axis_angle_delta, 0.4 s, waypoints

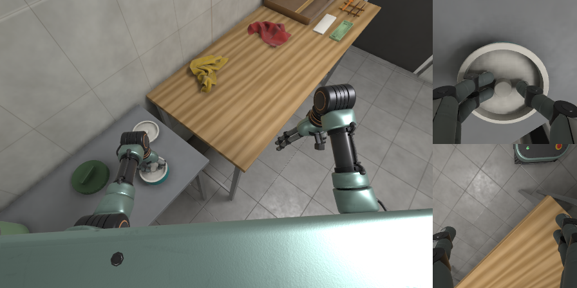R 436 -311 1013, 0 0 -100, 0 100 0, 126, tips 0 -75 146, 12 74 147, -12 74 147. L 461 243 810, 0 0 -100, 0 -100 0, 29, tips 0 24 146, 12 -22 147, -12 -23 147. Base. Camera 116 -5 1658, 46 -3 -89, -6 -100 0

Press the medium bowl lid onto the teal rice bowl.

right position: 0.0 0.0 0.0
left position: -0.1 0.0 -0.2; rotation: -0.56 0.82 0.07 0.1; gripper: 0.0; thumb: 0.0 -3.4 -1.6; index: 0.0 2.8 -1.0; middle: 0.0 2.9 -1.1
base: 0.0 0.0 0.0
